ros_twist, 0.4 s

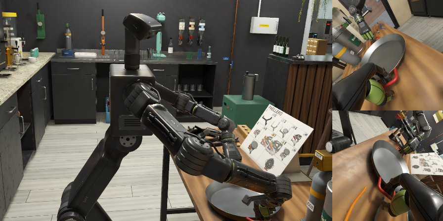R 463 -412 46, 20 0 -98, 0 100 0, 23, tips 15 28 124, 24 66 126, 6 66 125, -10 41 66, -21 39 60. L 462 -36 43, -1 0 -100, 0 100 0, 23, tips 15 -28 124, 24 -66 126, 6 -66 125, -10 -40 66, -21 -39 60. Base. Camera -78 -1333 734, 18 94 -28, 98 -17 5

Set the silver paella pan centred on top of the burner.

right_twist: {linear: {x: 0.000, y: 0.000, z: -0.019}, angular: {x: 0.00, y: 0.00, z: 0.00}}
right_gripper: {position: 0.023}
right_thumb: {thumb_x: 0.000, thumb_y: 0.000, thumb_z: 0.000}
right_index: {index_x: 0.000, index_y: 0.000, index_z: 0.000}
right_middle: {middle_x: 0.000, middle_y: 0.000, middle_z: 0.000}
right_ring: {ring_x: 0.000, ring_y: 0.000, ring_z: 0.000}
right_little: {little_x: 0.000, little_y: 0.000, little_z: 0.000}
left_twist: {linear: {x: -0.002, y: 0.000, z: -0.018}, angular: {x: 0.00, y: 0.00, z: 0.00}}
left_gripper: {position: 0.023}
left_thumb: {thumb_x: 0.000, thumb_y: 0.000, thumb_z: 0.000}
left_index: {index_x: 0.000, index_y: 0.000, index_z: 0.000}
left_middle: {middle_x: 0.000, middle_y: 0.000, middle_z: 0.000}
left_ring: {ring_x: 0.000, ring_y: 0.000, ring_z: 0.000}
left_little: {little_x: 0.000, little_y: 0.000, little_z: 0.000}
cmd_vel: {linear: {x: 0.000, y: 0.000}, angular: {z: 0.000}}
